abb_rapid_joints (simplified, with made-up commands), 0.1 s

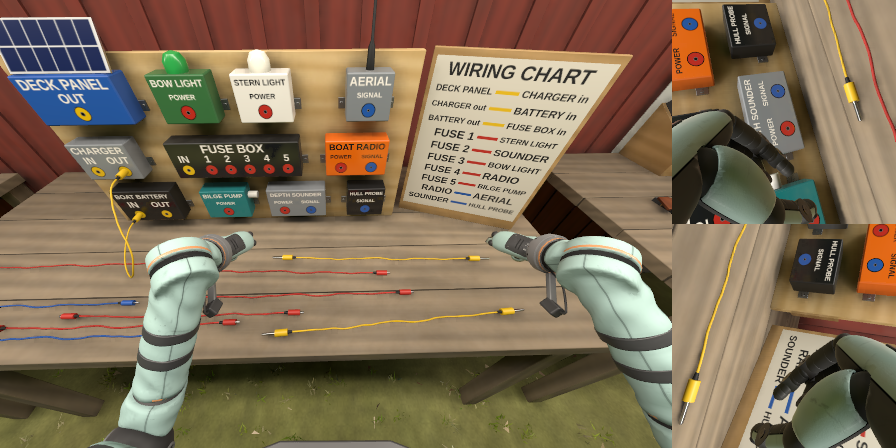R joints 13 46 7 126 59 -85 -11, 498 -376 150, 50 -49 -71, 71 71 1, 14, tips 13 21 104, 13 58 106, 5 36 62. L joints 25 13 -6 131 38 -110 -7, 499 217 153, 50 50 -70, -71 71 0, 14, tips 13 -21 104, 13 -58 105, 5 -36 62. Torso joints 234. Base. Head 0 36. Camera 151 -6 562, 72 0 -70, 0 -100 0
T_ROB_R: MoveAbsJ [13.2,46.2,7.5,125.6,58.8,-85.2,-11.0], v10, fine, tool0;
T_ROB_R: g_MoveTo 14.1;
T_ROB_R: Set_thumb [13.1,20.6,104.4];
T_ROB_R: Set_index [13.2,58.1,105.5];
T_ROB_R: Set_middle [5.4,36.3,62.1];
T_ROB_L: MoveAbsJ [24.6,13.0,-5.7,131.1,38.0,-110.5,-7.0], v10, fine, tool0;
T_ROB_L: g_MoveTo 13.8;
T_ROB_L: Set_thumb [12.8,-20.9,104.4];
T_ROB_L: Set_index [12.7,-58.2,105.3];
T_ROB_L: Set_middle [5.3,-36.4,62.2];
Set_torso [233.6];
Set_base [0.0,0.0,0.0];
Set_head [-0.2,36.1];

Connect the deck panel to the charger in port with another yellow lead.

T_ROB_R: MoveAbsJ [13.3,46.2,7.3,125.8,58.7,-85.5,-10.7], v200, fine, tool0;
T_ROB_R: g_MoveTo 14.2;
T_ROB_R: Set_thumb [13.8,21.0,104.4];
T_ROB_R: Set_index [13.1,58.0,105.0];
T_ROB_R: Set_middle [5.3,36.6,61.6];
T_ROB_L: MoveAbsJ [24.5,13.1,-5.5,131.2,38.2,-110.3,-7.1], v200, fine, tool0;
T_ROB_L: g_MoveTo 13.9;
T_ROB_L: Set_thumb [12.7,-21.0,104.4];
T_ROB_L: Set_index [12.6,-57.8,105.3];
T_ROB_L: Set_middle [5.3,-36.5,62.5];
Set_base [0.1,-31.1,-0.1];
Set_head [-0.3,36.0];
